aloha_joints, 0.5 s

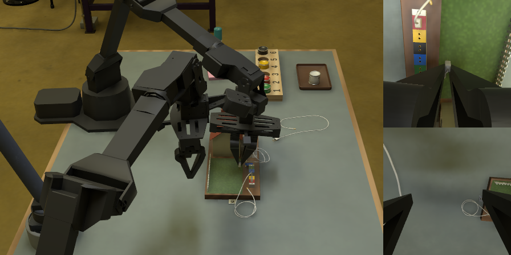R joints 65 38 41 -2 102 62, 288 0 175, 2 -4 -100, -5 100 -4, 66. L joints 41 27 85 4 73 125, 394 165 52, -11 0 -99, -99 7 10, 4. Camera 310 -849 832, -2 83 -56, 100 -1 -4
[0.711, 0.477, 1.479, 0.071, 1.267, 2.187, 0.06, 1.134, 0.671, 0.723, -0.038, 1.777, 1.078, 1.00]

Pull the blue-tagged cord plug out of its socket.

[0.717, 0.476, 1.531, 0.088, 1.213, 2.180, 0.00, 1.134, 0.671, 0.723, -0.038, 1.777, 1.078, 1.00]
